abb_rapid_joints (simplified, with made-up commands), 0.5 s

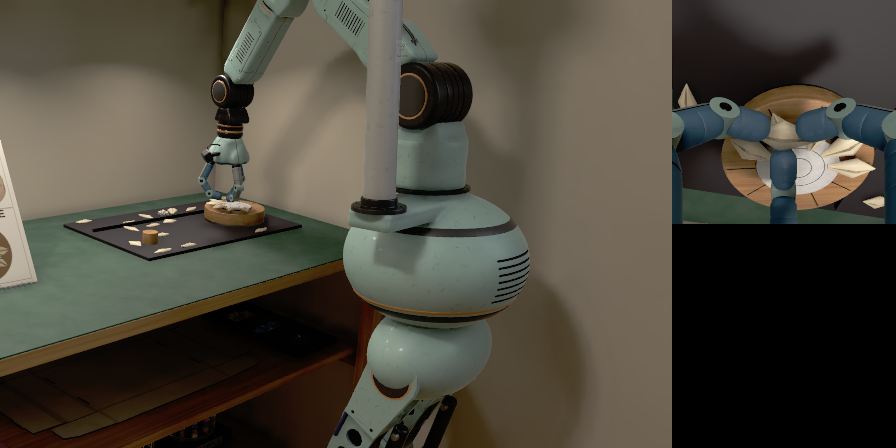R joints 4 47 94 1 34 11, 532 -37 68, 0 1 -100, 96 -27 0, 20, tips 0 -18 132, 15 8 132, -16 9 132. Torso joints 314. Base. Camera -804 1252 518, 60 -76 -25, -77 -63 9
MoveAbsJ [4.0,47.1,94.2,1.2,33.9,10.6], v10, fine, tool0;
g_MoveTo 19.6;
Set_thumb [0.0,-18.2,131.7];
Set_index [15.0,8.3,131.8];
Set_middle [-15.8,8.7,131.8];
Set_torso [314.4];
Set_base [0.0,0.0,0.0];

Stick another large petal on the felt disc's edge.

MoveAbsJ [11.0,47.7,94.3,-0.2,34.9,-4.9], v150, fine, tool0;
g_MoveTo 15.6;
Set_thumb [0.0,-17.5,131.4];
Set_index [12.4,7.4,130.5];
Set_middle [-13.0,7.2,130.5];
Set_base [-0.2,0.0,0.0];
